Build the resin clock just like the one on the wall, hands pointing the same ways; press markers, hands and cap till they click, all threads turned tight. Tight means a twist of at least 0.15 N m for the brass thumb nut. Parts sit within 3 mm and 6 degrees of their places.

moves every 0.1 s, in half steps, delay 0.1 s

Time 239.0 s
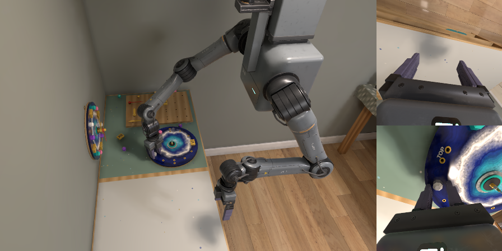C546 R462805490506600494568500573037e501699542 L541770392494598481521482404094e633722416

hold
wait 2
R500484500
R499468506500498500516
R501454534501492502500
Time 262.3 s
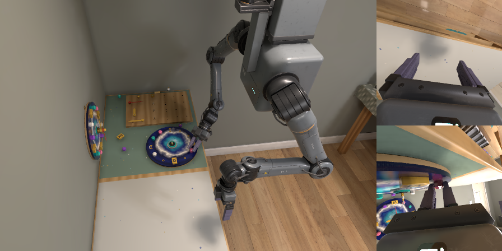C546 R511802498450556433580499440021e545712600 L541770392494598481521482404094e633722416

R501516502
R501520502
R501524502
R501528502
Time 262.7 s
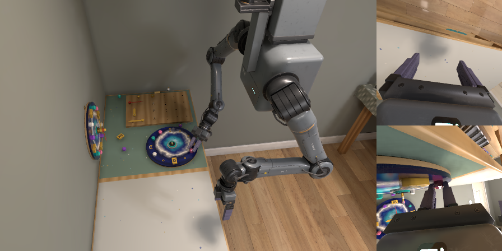C546 R511802498450554433580499440021e545712599 L541770392494598481521482404094e633722416

R501530502
hold
hold
hold
R502500499500500500500
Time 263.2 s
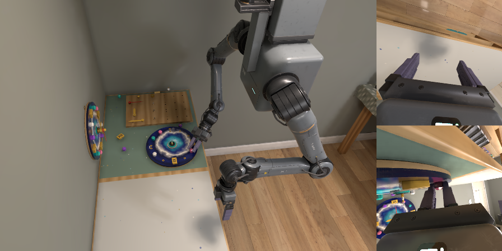C546 R511803498450553432580499440021e546713599 L541770392494598481521482404094e633722416

hold
hold
R500500497
R500500497500500500516
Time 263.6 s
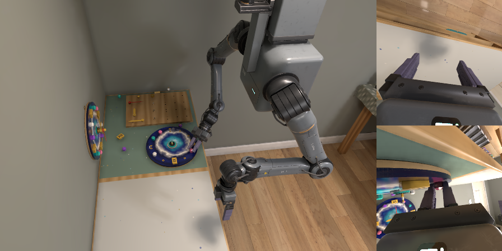C546 R511803498449553432580499440021e546713599 L541770392494598481521482404094e633722416

hold
hold
hold
hold
hold
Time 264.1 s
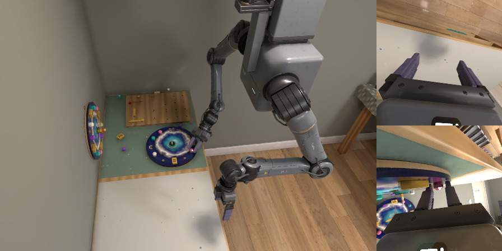C546 R511802497449553432580499440037e546713599 L541770392494598481521482404094e633722416

hold
hold
R500488503505500496500
R499474508506500495516
R485460534513498498500
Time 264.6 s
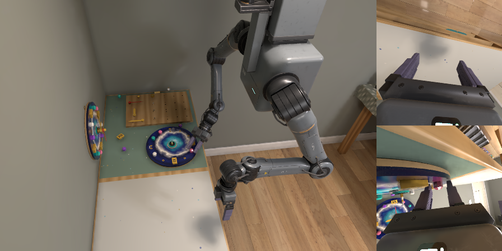C546 R511801497450555433580499440037e545712600 L541770392494598481521482404094e633722416

R474454562523494498500
R457468590533490498500
R451488604540488497500e474420549
R450498610542488496500e477426540
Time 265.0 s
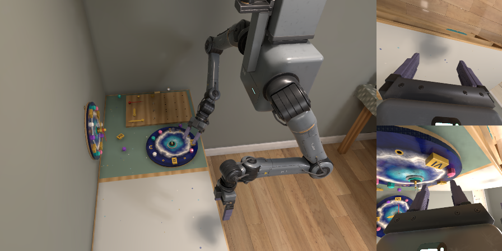C546 R505793510454567441582507444053e542700610 L541770392494598481521482404094e633722416

R450502613544488495500e484434532
R451504614544488495500e488444524
R448502614542488493500e489452518
R449502616542488493500e487460512
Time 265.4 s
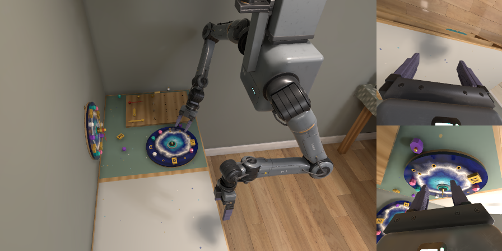C546 R494793535461584462587521456053e538685618 L541770392494598481521482404094e633722416

R449502616542488493500
R451502614541486492500
R451504614542486489500
R451504614540486487500
